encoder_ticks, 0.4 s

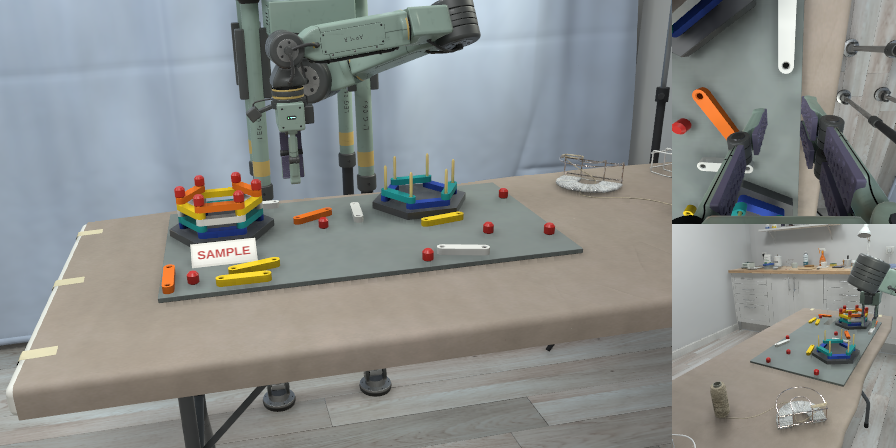R joints -55 109 76 141 68 85 5, 500 -98 81, 0 1 -100, -100 3 0, 33. Torso joints 550. Base. Camera 1828 -242 470, -92 16 -36, 18 98 -4
1423,3283,2912,3651,2818,3010,2101,33,550,0,0,2048

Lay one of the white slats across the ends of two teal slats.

1598,3259,2976,3612,2875,2995,1980,33,550,0,0,2048
